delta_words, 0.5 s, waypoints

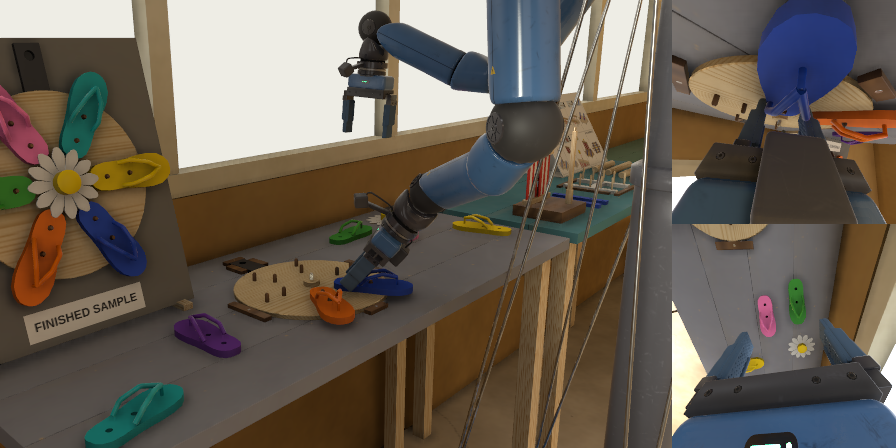R 70 193 1507, -8 100 -2, -84 -6 54, 94. L 28 432 1182, -63 77 14, -21 0 -98, 47. Base. Camera 461, 0 27 96, 100 1 0

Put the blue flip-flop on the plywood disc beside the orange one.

R right 0 L down 2 tipaway 0 open 22 B500500500
